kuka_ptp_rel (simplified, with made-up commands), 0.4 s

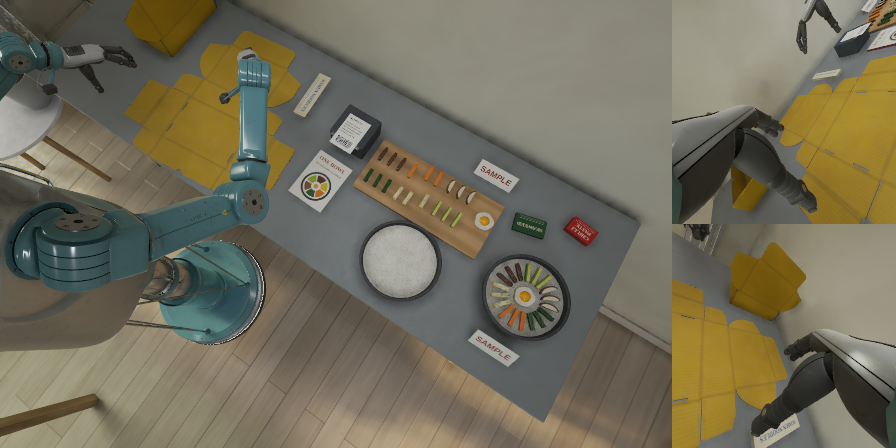R joints 39 24 -24 77 50 -61 -21, 592 -203 215, 13 9 -99, 81 57 16, 96, tips 15 -12 123, 21 106 124, 4 106 125. L joints 26 37 -30 106 45 -60 0, 494 182 216, 13 -9 -99, -81 56 -16, 96, tips 15 12 123, 21 -106 124, 4 -106 125. Torso joints 453. Base. Camera 63 -655 1066, 24 12 -96, 31 -95 -5

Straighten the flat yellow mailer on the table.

R: PTP_REL {A1 -0.40, A2 0.88, A3 -0.58, A4 1.46, A5 0.13, A6 0.89, A7 0.75}
L: PTP_REL {A1 -0.13, A2 1.10, A3 -0.91, A4 1.02, A5 -0.56, A6 1.40, A7 1.13}
SET_torso({t1 -37.9})
